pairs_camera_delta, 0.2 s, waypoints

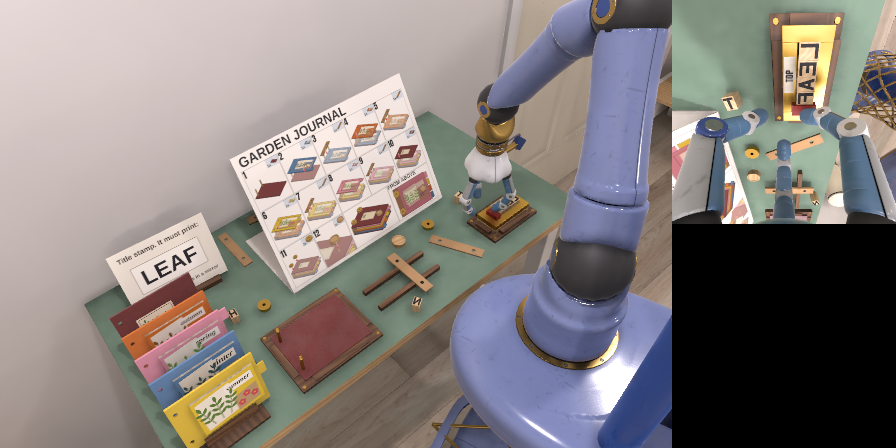R 311 -46 1186, 7 69 72, 12 71 -69, 42, tips 0 -29 146, 25 15 147, -25 14 147. Base. Camera 908, -8 -69 -72

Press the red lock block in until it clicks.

position x=+0 y=+3 z=+3 grip=-1 thumb thumb_x=+0 thumb_y=+0 thumb_z=+0 index index_x=+0 index_y=+0 index_z=+0 middle middle_x=+0 middle_y=+0 middle_z=+0 | base forward=+0 left=+0 turn_left=+0.0
